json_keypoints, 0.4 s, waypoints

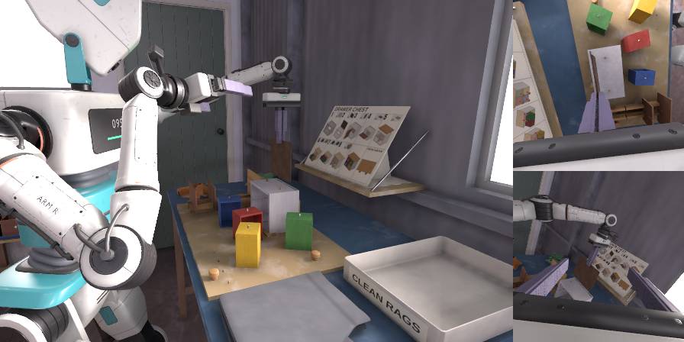R 400 78 461, 46 89 -7, 86 -42 28, 128. L 550 380 321, -1 0 -100, -91 -41 0, 3. Base. Camera 528 -695 448, -6 97 -22, 100 6 0
{"right": {"points": [345.9, -28.1, 468.9, 336.6, 109.6, 439.8, 464.4, 47.3, 481.2]}, "left": {"points": [550.7, 380.0, 441.1, 539.4, 375.8, 321.2, 560.5, 385.1, 321.1]}, "base": [0.0, 0.0, 0.000]}

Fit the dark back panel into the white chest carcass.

{"right": {"points": [345.8, -28.0, 468.8, 336.3, 109.6, 439.6, 464.2, 47.6, 481.1]}, "left": {"points": [566.7, 366.7, 423.1, 557.9, 363.0, 303.1, 576.2, 371.1, 303.2]}}
